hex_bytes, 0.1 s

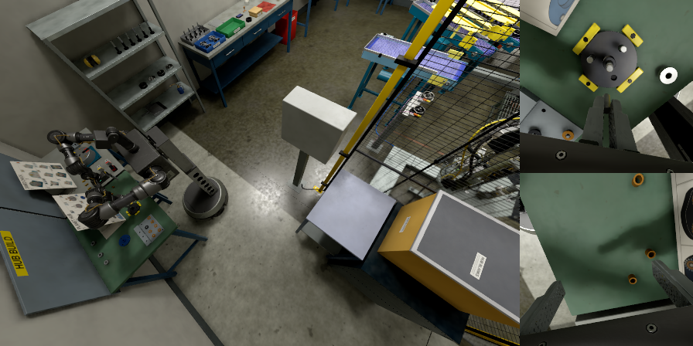R -1383 1269 554, 0 100 0, -65 0 -76, 110. L -1159 1274 360, 0 100 0, 18 0 98, 8. Base. Camera 2245, -8 90 43, 100 9 0

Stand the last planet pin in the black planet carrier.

80080080080080080000081E81F7FB800800800FF0800800800
